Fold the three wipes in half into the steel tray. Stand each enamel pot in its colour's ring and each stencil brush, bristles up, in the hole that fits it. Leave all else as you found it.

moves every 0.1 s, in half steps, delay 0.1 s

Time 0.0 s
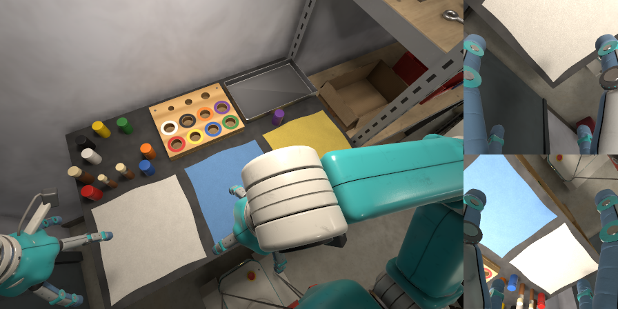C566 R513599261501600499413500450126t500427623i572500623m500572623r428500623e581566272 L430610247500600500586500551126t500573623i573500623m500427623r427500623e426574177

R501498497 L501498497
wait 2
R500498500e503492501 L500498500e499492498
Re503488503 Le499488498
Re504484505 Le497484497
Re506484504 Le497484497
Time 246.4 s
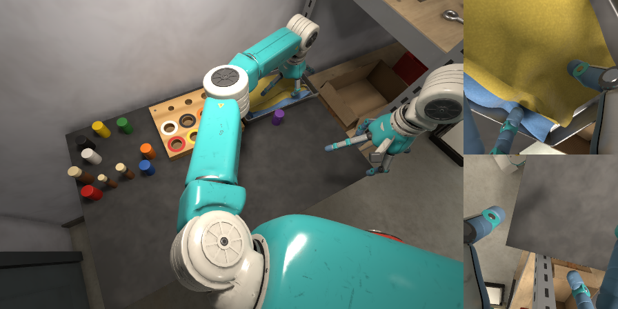C566 R586620307500600500500500600092t500447623i596500608m500552623r404500609e633528266 L553652386510599506456499590063t500543623i600500604m500466626r402500606e501596328

Lm500511499
Lm500511499
Li499500501m500511499
L497496497m500511498
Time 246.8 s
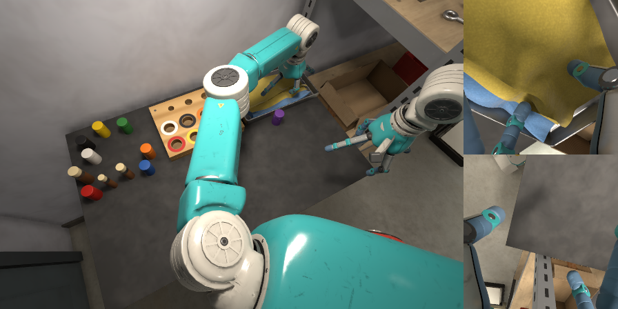C566 R586620307500600500500500600092t500447623i596500608m500552623r404500609e633528266 L553652386510599506456499590051t500543623i599500606m500479625r402500606e501596328

L491496493
L482498487501500502500
L472498483500500504500
L466496478
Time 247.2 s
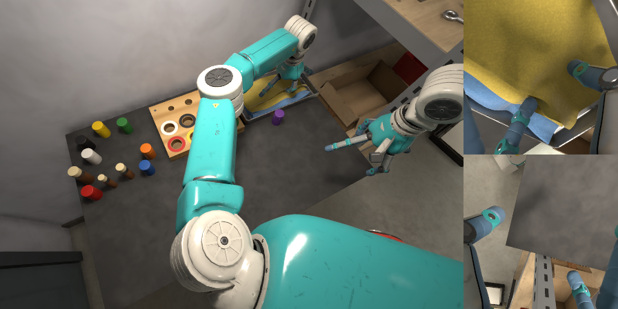C566 R586620307500600500500500600092t500447623i596500608m500552623r404500609e633528266 L549652384508599506456498590043t500543623i599500606m500486623r402500606e495597328

L463496475497500503500
L463496475498500505500
L466498478498500505500
L474498482498500505500
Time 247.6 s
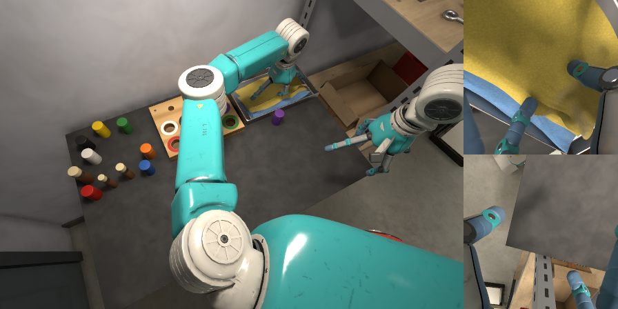C566 R586620307500600500500500600092t500447623i596500608m500552623r404500609e633528266 L541652379505600505456498590043t500543623i599500606m500486623r402500606e486597328

L482496487498500505500
L491498493498500505500
L497508497
L499520498
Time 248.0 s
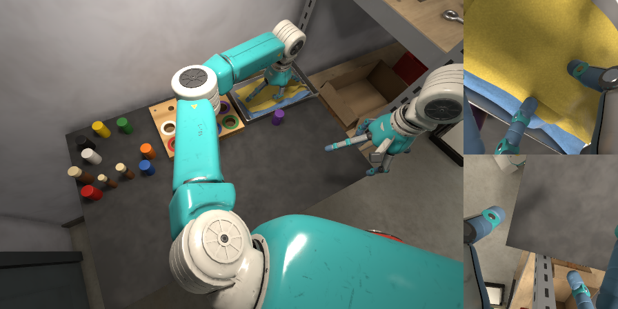C566 R586620307500600500500500600092t500447623i596500608m500552623r404500609e633528266 L539653378502600503456498590043t500543623i599500606m500486623r402500606e485597327

L499522498
L499516498
hold
hold
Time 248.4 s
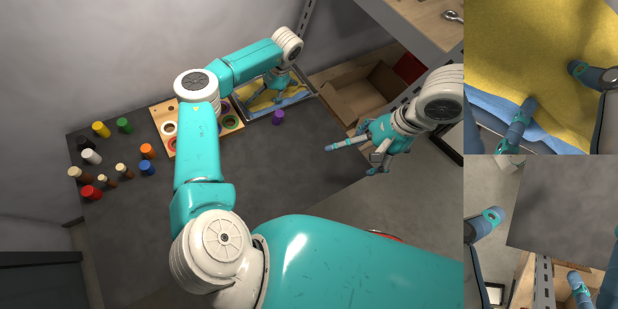C566 R586620307500600500500500600092t500447623i596500608m500552623r404500609e633528266 L539657377502600503456498590043t500543623i599500606m500486623r402500606e485599327

hold
L500500500
L500502500
L499504498
L499506498
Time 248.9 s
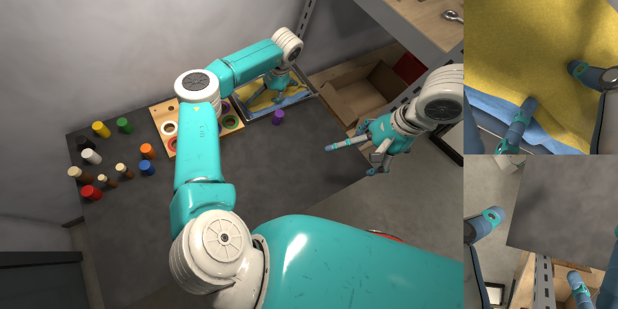C566 R586620307500600500500500600092t500447623i596500608m500552623r404500609e633528266 L539658378502600503456498590042t500543623i599500606m500487623r402500606e485599327

hold
hold
L497506499
hold
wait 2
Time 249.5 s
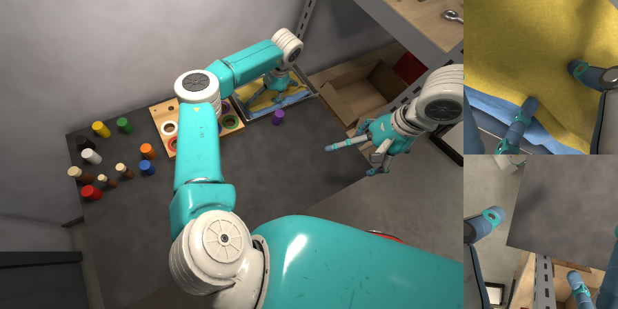C566 R586620306500600500500500600092t500447623i596500608m500552623r404500609e633528266 L539658378502600504456498590042t500543623i599500606m500488622r402500606e485599327

Lm500493499
hold
Lm500492500
Lm500489502
Lm500488502
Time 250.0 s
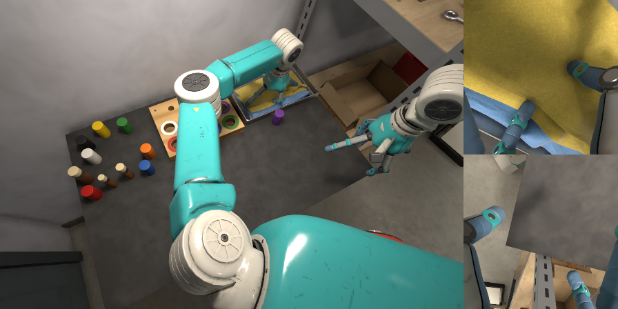C566 R586620307500600500500500600092t500447623i596500608m500552623r404500609e633528266 L539658378502600504456497590047t500542623i599500606m500482621r402500606e485599327

Lm500488502
Lm500487502
Lm500487502
Lm500486502
